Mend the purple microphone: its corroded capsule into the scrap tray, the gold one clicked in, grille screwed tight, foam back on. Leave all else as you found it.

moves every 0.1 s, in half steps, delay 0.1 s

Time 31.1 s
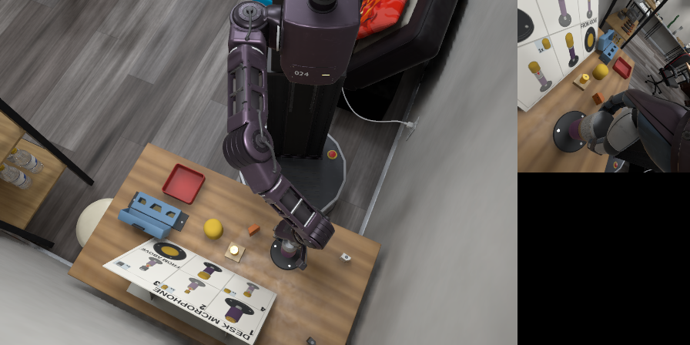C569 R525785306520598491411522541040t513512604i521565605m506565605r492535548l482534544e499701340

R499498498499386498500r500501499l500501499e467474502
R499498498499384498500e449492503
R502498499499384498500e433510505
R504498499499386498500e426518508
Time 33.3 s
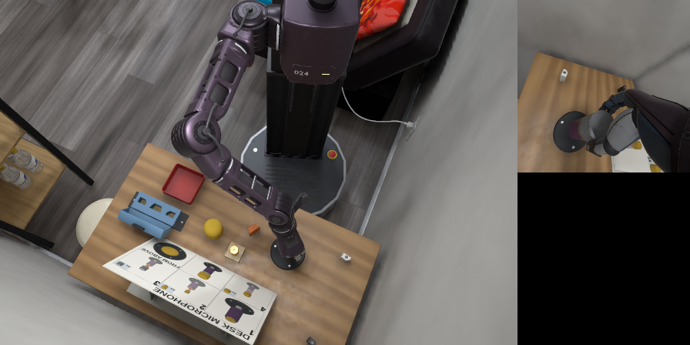C569 R525785305490598520545522414048t513509605i521570606m506570606r492536547l482535543e471699345

R501500502500586500500t500499500r500499506l500499503
R498500501500606500500
R497500503500618500500l500500501
R497500503501622502500r500500502
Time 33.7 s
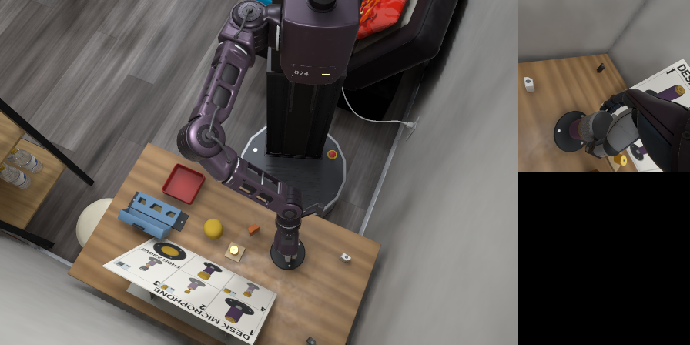C569 R525785305504597523486523404052t513507605i520572606m506571605r492534553l482534546e474702344

R498500505501622502500e556500484
R498502507501620502500i500499500l501500501e564490483
R500498506499620503500r500500501l501500501e570478486
R500498506501620502500l500500501e568484488
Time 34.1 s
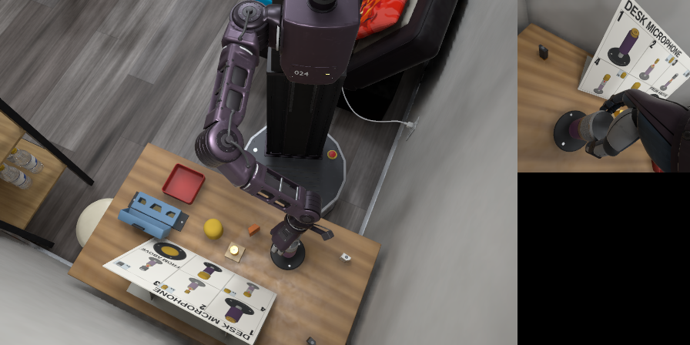C569 R525785305519597513418523447051t513507605i520571606m506571605r492534554l482533548e483703342

R502496506501622502500r500499501l500500501
R502500506501618502500l500500501e542516497
R500500506500618500500l500500501e535510497
R502500506500620500500l500500501e534500500
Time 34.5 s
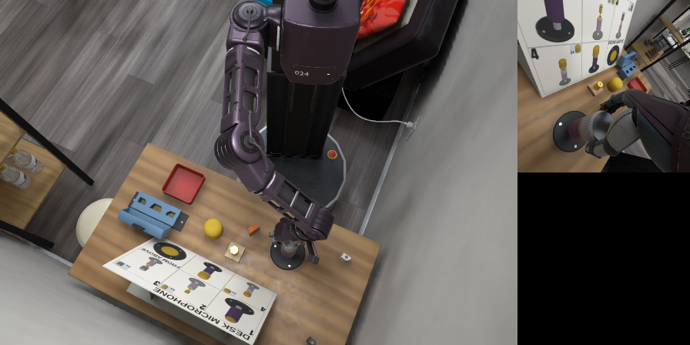C569 R525785306522597494406523527051t513507605i520571606m506571605r492534556l482533549e494703340

R505498507500620500500
R507498506500620500500e507510502
R504500505501620502500
R505498502501618502500
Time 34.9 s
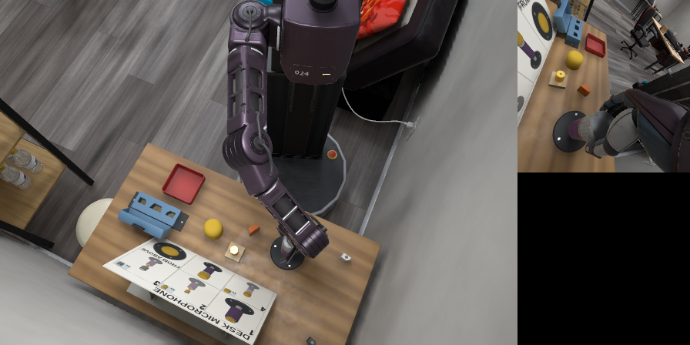C569 R525785306510597480458523588051t513507605i520571606m506571605r492533556l482533550e498704340

R505500502500620500500
R507500502500620500500
R504498500500620500500
R504498500500618500500e431502510
